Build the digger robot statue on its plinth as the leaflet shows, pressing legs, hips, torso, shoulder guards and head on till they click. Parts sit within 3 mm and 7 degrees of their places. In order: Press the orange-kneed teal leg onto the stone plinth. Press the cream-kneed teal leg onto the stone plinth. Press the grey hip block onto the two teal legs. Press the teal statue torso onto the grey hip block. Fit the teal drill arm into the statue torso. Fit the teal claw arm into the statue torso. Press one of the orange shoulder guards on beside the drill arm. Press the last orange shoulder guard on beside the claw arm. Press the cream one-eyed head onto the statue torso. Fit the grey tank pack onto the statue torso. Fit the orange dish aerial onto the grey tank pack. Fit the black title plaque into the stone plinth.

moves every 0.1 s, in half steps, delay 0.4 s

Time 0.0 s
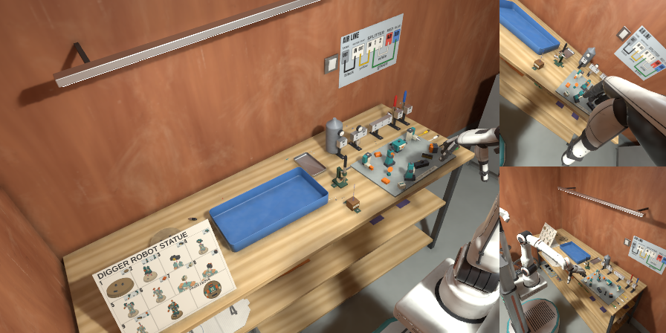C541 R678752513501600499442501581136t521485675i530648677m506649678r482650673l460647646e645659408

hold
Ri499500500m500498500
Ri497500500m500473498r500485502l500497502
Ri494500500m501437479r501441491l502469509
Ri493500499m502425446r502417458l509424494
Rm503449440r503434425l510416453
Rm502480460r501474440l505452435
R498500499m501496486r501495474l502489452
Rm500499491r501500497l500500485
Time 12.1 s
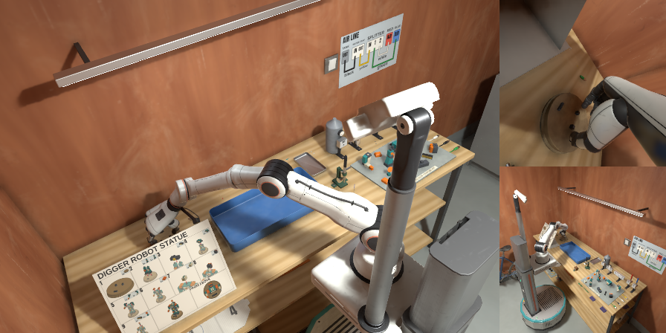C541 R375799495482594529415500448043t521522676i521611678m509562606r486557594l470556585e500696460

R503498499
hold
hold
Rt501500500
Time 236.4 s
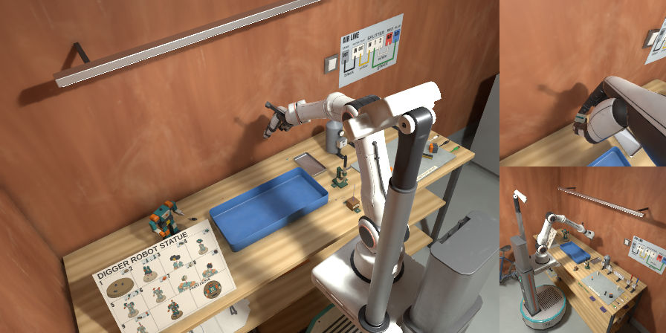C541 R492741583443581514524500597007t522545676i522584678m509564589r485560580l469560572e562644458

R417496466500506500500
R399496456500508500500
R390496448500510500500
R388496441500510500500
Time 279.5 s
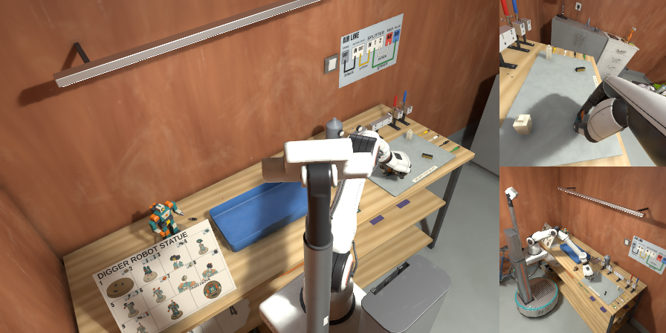C541 R631805568496597526599500515001t522548677i523577678m509564590r486560580l469559573e565683467

R474410493500498500500t502510498i502490497
R459398488500496500500t502511497i502488496
R439394483498494500500t501514496i502486495
R423396478498492502500t501515495i502484494
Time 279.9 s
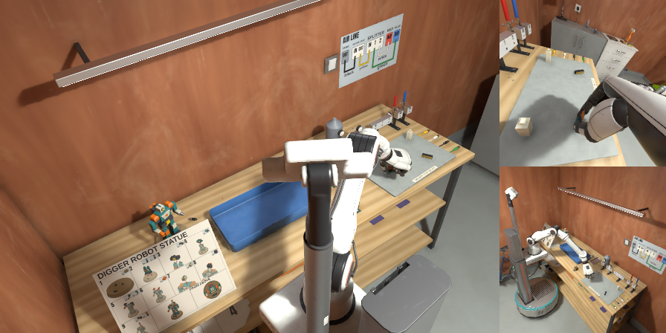C541 R631799568496597526599500515001t522548677i523577678m509564589r486560579l469559573e564679465

R409404475498490502500t502517495i503483494
R400416473498490502500t502519494i503481493
R392428472498490502500
R388434470498490502500
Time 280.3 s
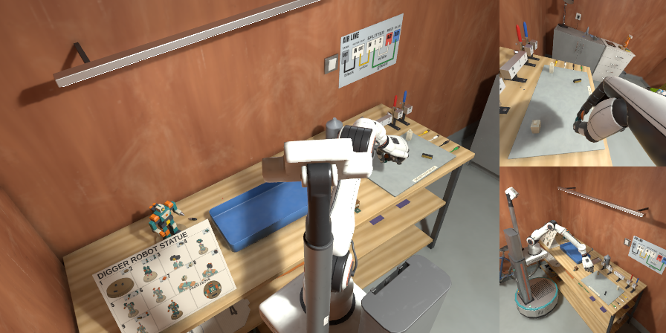C541 R623778566497596526598499517002t522548677i523577679m509564589r485561579l468559572e557666457

R386440470498488502500
R382446468496488502500
R378452469496488502500
R376456469498488504500
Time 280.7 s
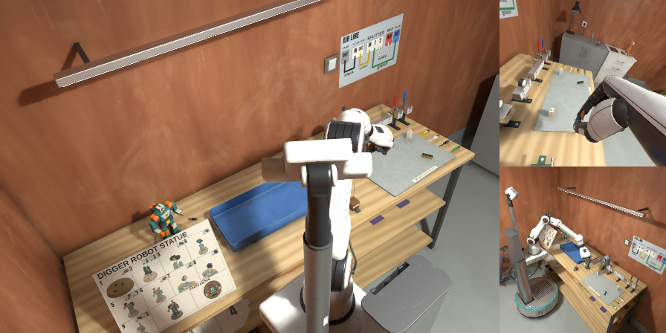C541 R602760561495596526597499524001t522548677i523577679m509564589r485561579l468559572e546652444

R376462467498488504500
R376466467498488502500
R376468467498486502500
R376472467496486504500
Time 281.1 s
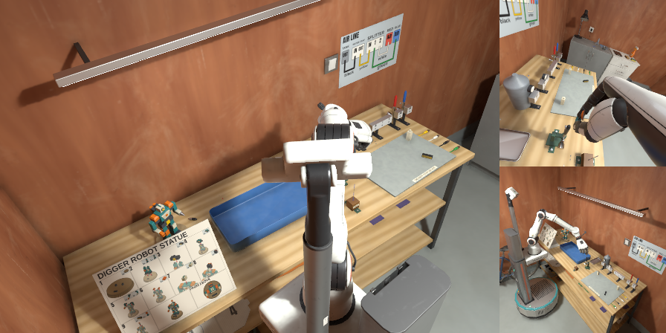C541 R576748555494597525595498531001t522548677i523577679m509564589r485561579l468559572e536644431

R374474467496488504500
R372476469498488502500
R372480467498486502500
R372482467496486504500
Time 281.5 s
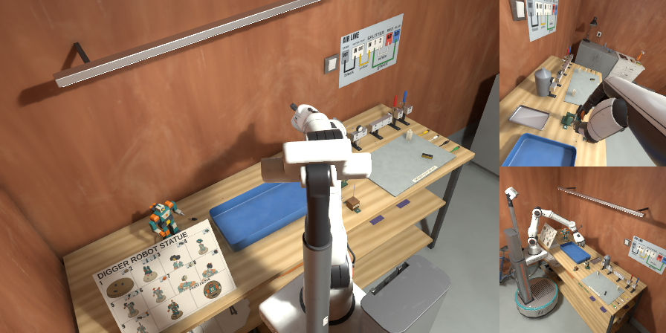C541 R550740548492596525592498539001t522548677i523577679m509564589r485561579l468559572e530640419

R372484467496486504500
R372486467498486502500
R372488467498486502500
R372490467498486504500
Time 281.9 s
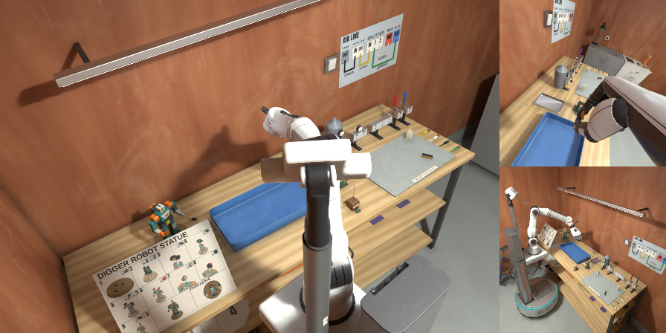C541 R522735541489597524588498547001t522548677i523577679m509564589r485561579l468559572e527639412

R372494467498488504500
R372494467498488502500
R370496467498486502500
R372498467498486502500
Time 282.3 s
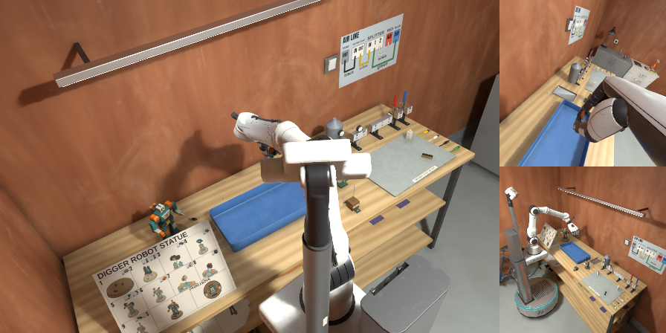C541 R494731534487597522584498555001t522548677i523577679m509564589r485561579l468559572e523639411

R374502467498486504500
R374504467498486504500
R374506467498486502500
R372508467498486502500
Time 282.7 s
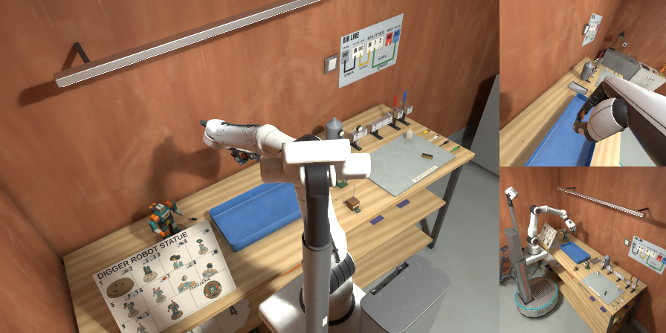C541 R466730528485597521579498562001t522548677i523577679m509564589r485561579l468559572e517640414

R372510467498488504500t503518495
R376512467498488504500
R376516469500486502500
R376522469500486502500
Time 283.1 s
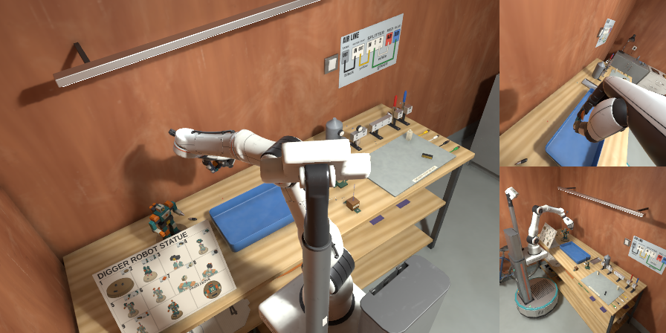C541 R439731521484597519572499569001t522548677i523577679m509564589r485561579l468559572e505643418

R376528467500486504500
R380534468500488504500
R394540472500488504500
R411546477500490504500
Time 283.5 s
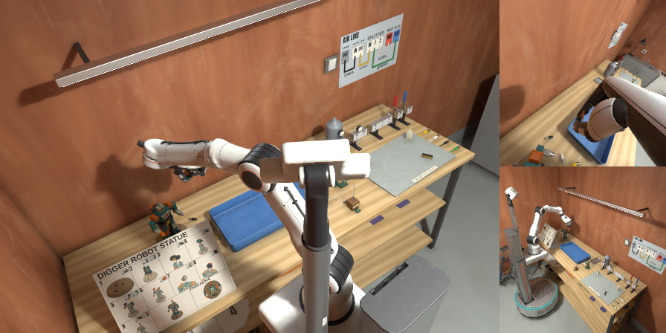C541 R411734514482597517566499575001t523548677i523577679m509564589r485561579l468559572e490651422

R437548483500492504500
R459548490
R482536495
R496524498500498502500
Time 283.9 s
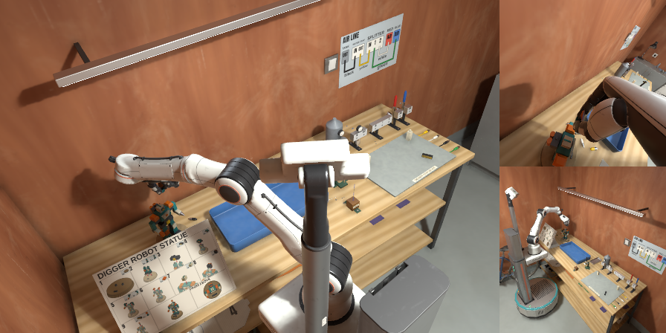C541 R385741507481597516560499580001t523548677i523577679m509564589r485561579l468559572e474663424

R502510500
Rt501513496i502487495
Rt501509498i501491497
hold
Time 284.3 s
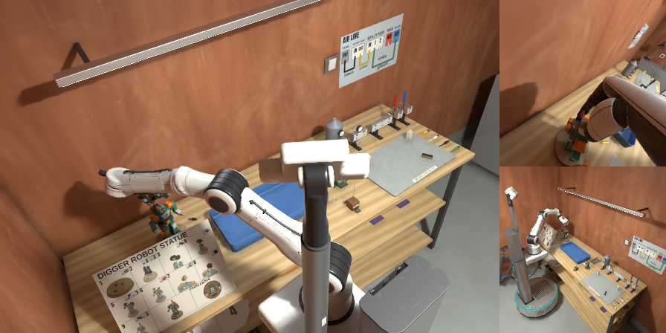C541 R374751505479597515557499582001t523548677i523577679m509564589r485561579l468559572e466671425

hold
hold
R506496500
hold
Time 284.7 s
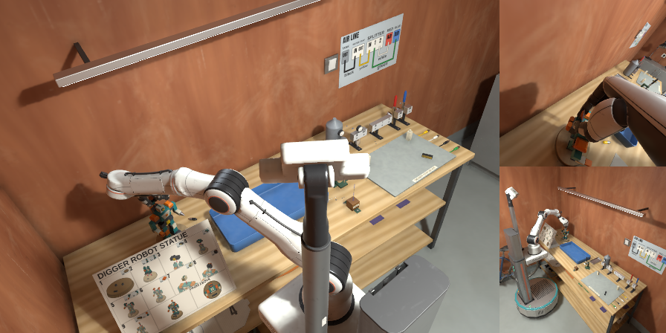C541 R374753505479597515557500582002t523547677i523577679m509564589r485561579l468559572e466671425

hold
hold
hold
hold
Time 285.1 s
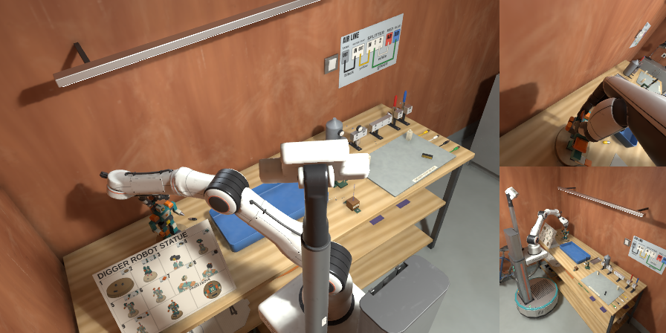C541 R375753505479597515557500582002t522547677i523577679m509564589r485561579l468559572e467671425

hold
R504500500
R504502500
R504504500502500500500
R506504500
R506504498
R504504500
R504504500
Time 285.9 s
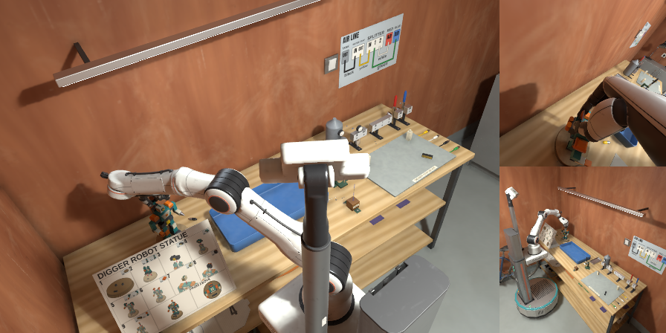C541 R375753505479597515557499582002t522547677i523577679m509564589r485561579l468559572e467671425

R504504500
R504504500502500500500
R502504500
R502502498
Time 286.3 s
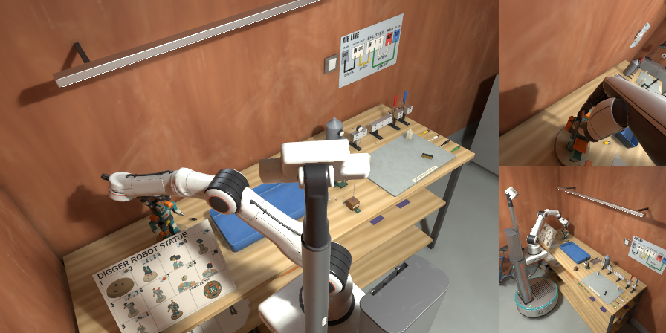C541 R375755505479596516556499583002t522547677i523577679m509564589r485561579l468559572e467671425

R502502500
R504502500
R504502500
R504502500
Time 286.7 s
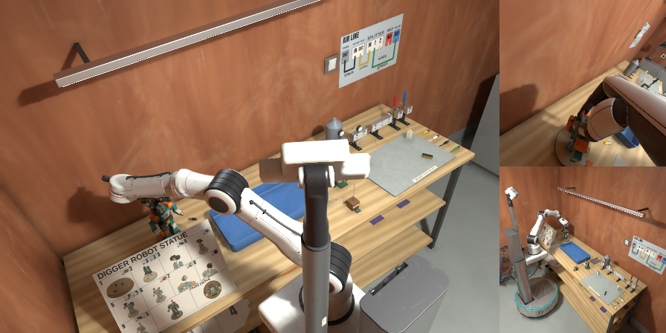C541 R375756505479596517557498582002t522547677i523577679m509564589r485561579l468559572e466671425

R502504500
R502506500
R502504498
R504504498t501510497i502490496
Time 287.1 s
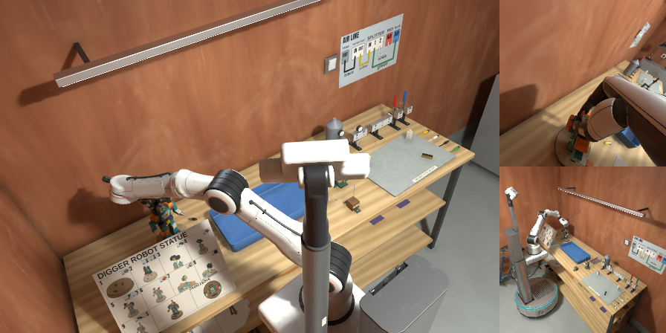C541 R375757505479596517556498583002t523547677i523577679m509564589r485561579l468559572e466671425

R504498500t501513496i502487495
hold
hold
hold
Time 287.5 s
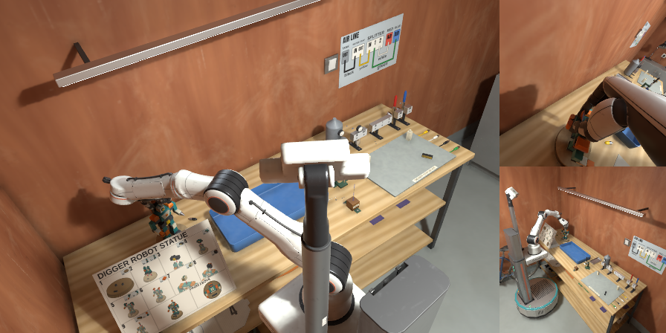C541 R375758505479596517556498582002t523547677i523577679m509564589r485561579l468559572e466671425

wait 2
R502498498t501507498i501493498
Rt500501500i500499500
R502496498t500499500i500501500
Rt500498500i500501500
Rt500498500i500502500
Rt500498500i499502500
Rt500494500i499512499m500500503r500499502l500499502
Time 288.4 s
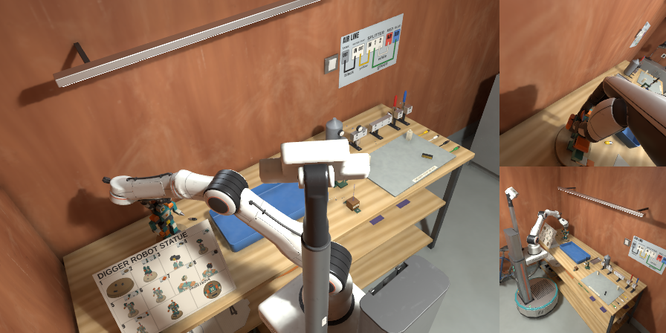C541 R375758505479596517557498582003t522546677i523578679m509564589r485561579l468559572e466671425

R504494500t499489499i498517499m500498510r500497509l501497507
R504484500t499491500m500499507r500498506l501498505
R504468500t499497500i499507500m500497507r501496506l501498507
R502446500500498500500t500501500m500498506r500499507l501499506
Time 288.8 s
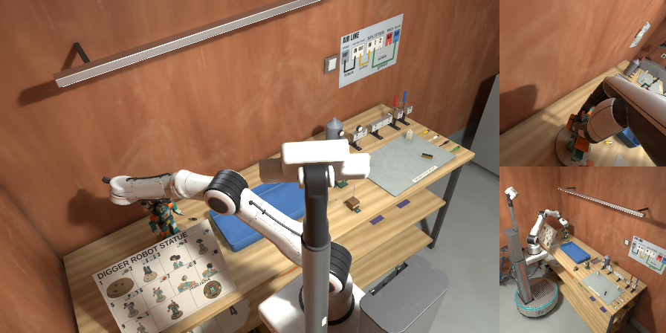C541 R375758505479596517557498582007t522544677i523580678m509564589r485561579l468559572e466671425

R510430499498502500500t500499500i500502501r500500506l501499506
R546438505488518507500t500493500i500508500m499500503r500501504
R589454513479536515500t500489500i500511500m499501502
R625472521473552521500m500501502r500500501
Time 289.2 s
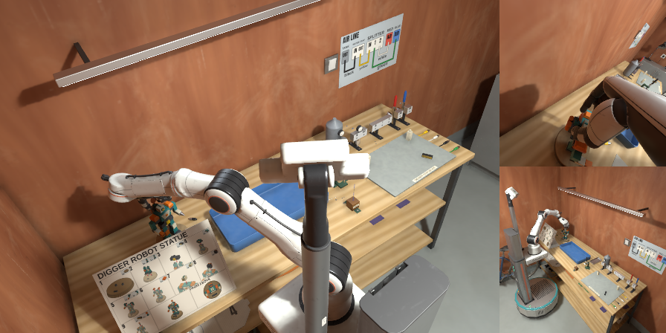C541 R375753505479596517556498583023t521535677i521597678m509561599r486556588l469556580e467670424

R641486520469560524500m500501502
R651494520469564526500
R651496520471564526500m500501501
R651498518473566525500
